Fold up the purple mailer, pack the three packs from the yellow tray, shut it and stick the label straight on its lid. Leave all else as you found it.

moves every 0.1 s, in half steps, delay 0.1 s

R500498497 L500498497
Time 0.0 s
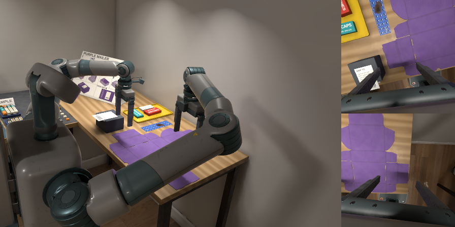C525 R534645507500600500556500417128e550591425 L459664574500600500556500417128e377611589

R498496497 L499496498
R498492497e501496504 L499492498e503494500
R498484497e500488503 L498484497e503486500
R500476497e500480503 L499474496e503478500
R500468497e500472503 L499468496e503470500
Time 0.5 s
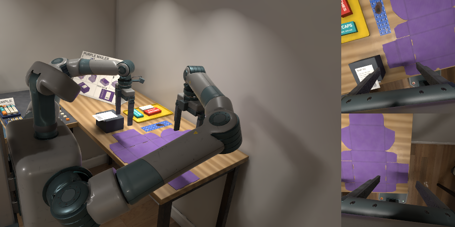C525 R534643507500600500556500417128e550590425 L459663574500600500556500417128e377610589

R500460497e501464504 L500460497e504462502
R498452497e501456504 L499452498e503454500
R498446497e501452504 L499444498e503448500
R498438497e498448504 L498438497e504444499
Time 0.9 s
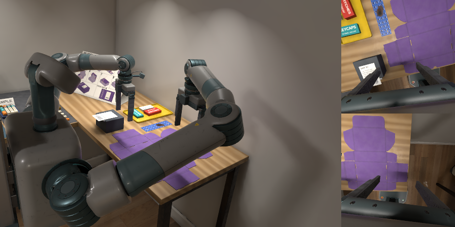C525 R534636507500600500556500417128e549584425 L459656574500600500556500417128e377604589

R500434497e498446504 L499432496e504444499
R500436497e498446504 L499436496e506444501
R500440497e498446504 L500438497e506444501
R498444497e500448503 L500444497e506446501
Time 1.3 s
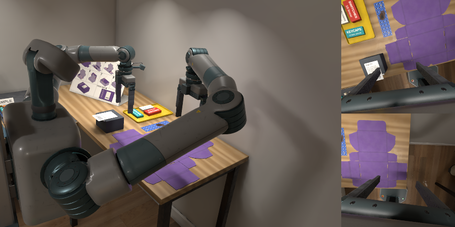C525 R534626507500600500556500417128e549574425 L459645574500600500556500417128e377594589

R498446497e500450503 L500444497e504446499
R499448496e501452504 L500448497e503450500
R500448497e501452504 L500446497e503450500
R500446497e501450504 L499446498e503448500
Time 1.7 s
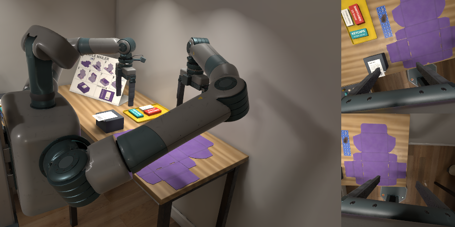C525 R534617507500600500556500417128e549565425 L459636574500600500556500417128e377585589

R500444497e501448504 L498442497e503446500
R499442496e500446503 L498440497e503444500
R499444496e500448503 L499442496e506446501
R499446496e501450504 L500446497e506448501
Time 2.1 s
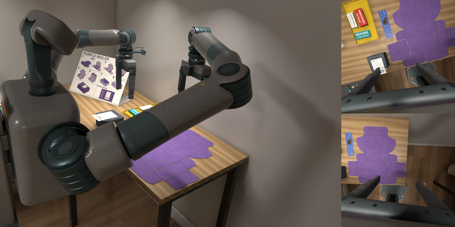C525 R534607507500600500556500417128e549556425 L459627574500600500556500417128e377576589

R499444498e501450504 L500444497e506446501
R499442498e499448506 L500442497e503444500
R498442497e499448506 L499442496e503444500
R499444496e500450503 L499444496e503446500
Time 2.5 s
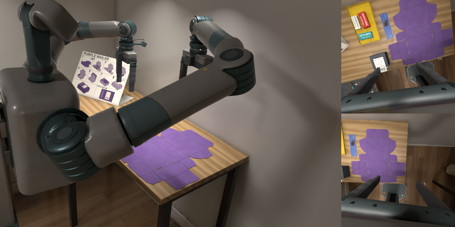C525 R534598508500600500556500417128e549546425 L459617574500600500556500417128e377566589

R499446496e500452503 L498446497e503448500
R499448496e501452504 L499448498e504450502
R499446496e501450504 L500444497e506448501
R499442498e499448506 L500442497e506446501
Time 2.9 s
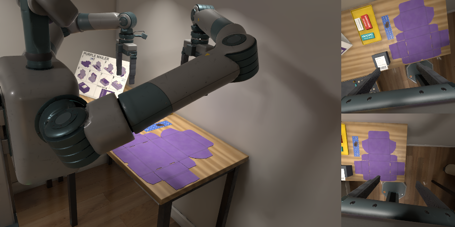C525 R534589507500600500556500417128e549537425 L459608574500600500556500417128e377557589

R499444498e499448506 L499442496e506446501
R498444497e499448506 L499442496e503446500
R499444496e500448503 L498442497e503446500
R499446496e500450503 L498446497e503446500
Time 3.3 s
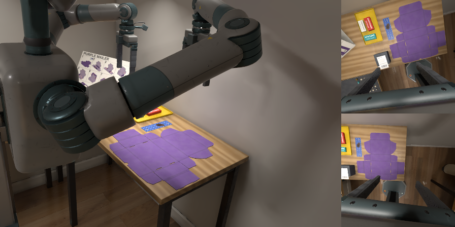C525 R534580508500600500556500417128e549528425 L459599574500600500556500417128e377548589

R499446496e500450503 L499446496e504448499
R499448496e501454504 L499450496e506450501
R499446496e501452504 L500444497e506448501
R499446496e501452504 L500446497e506448501
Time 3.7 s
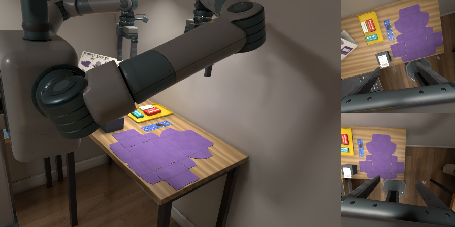C525 R534571507500600500556500417128e549519425 L459590574500600500556500417128e377539589

R499444496e499450506 L500444497e506448501
R499448496e499452506 L499448496e506448501
R498448497e499452506 L498448497e503450500
R498448497e499452506 L498446497e503450500
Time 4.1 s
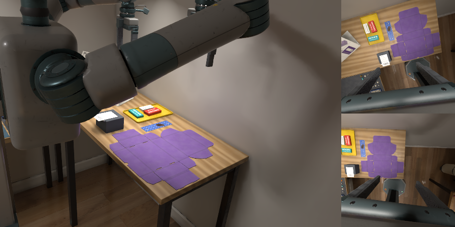C525 R534562507500600500556500417128e549510425 L459581574500600500556500417128e377530589

R498448497e499452506 L499446496e504450502
R500446497e501450504 L499444496e506448501
R500448497e501450504 L499446496e506446501
R499452496e502452503 L499450496e504448502
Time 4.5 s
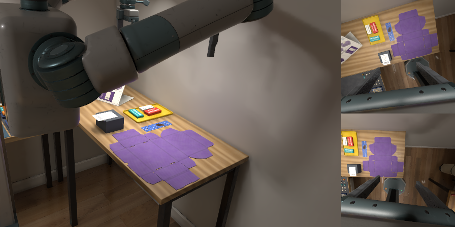C525 R534553508500600500556500417128e549501425 L459572574500600500556500417128e377521589

R499458496e502458503 L499458496e503452500
R499466496e502468503 L499466496e503462500
R499474496e501478504 L498474497e503474500
Re501488504
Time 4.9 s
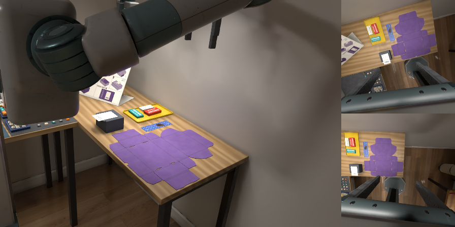C525 R534546507500600500556500417128e550493425 L459566574500600500556500417128e377513589

R499490496 L499490498
hold
hold
L499496496
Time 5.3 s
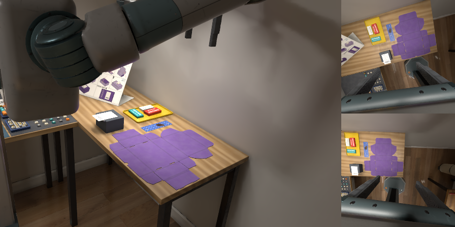C525 R534545507500600500556500417128e550491424 L459564574500600500556500417128e377511589

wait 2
B502502501
B508509505
B518520511
B528531517
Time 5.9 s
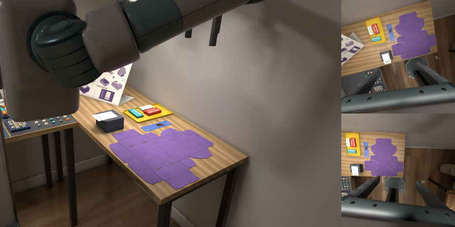C525 R534545509500600500557500417128e550491427 L459564575500600500557500418128e376511590

B535539522
B538543524
B537542523
B533537520
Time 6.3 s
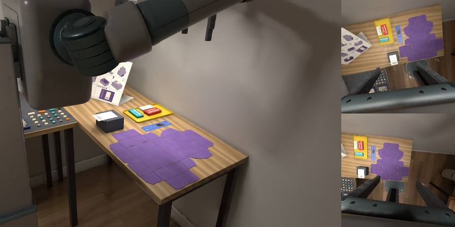C525 R532545538500600500561500421128e552492457 L453565600500600500561500421128e369511608

B525528516
B514516510
hold
hold
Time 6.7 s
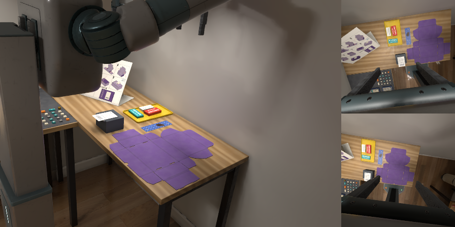C525 R527545562500600499565499424128e553491478 L445565619500600499565499424128e362511623

hold
R499500503
hold
hold
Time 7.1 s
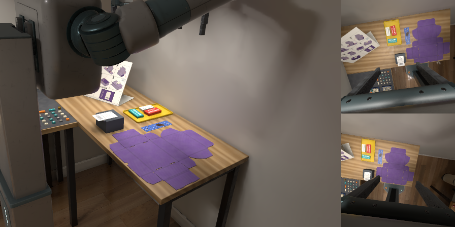C525 R528544557500600500565500424128e553491478 L446563615500600500565500424128e362511622

hold
hold
hold
hold
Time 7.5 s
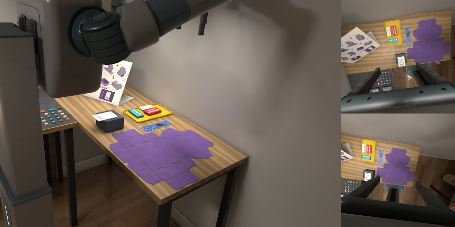C525 R527545561500600499565500424128e553491479 L445565618500600499565500424128e362511623

hold
hold
hold
L499498498 E491512
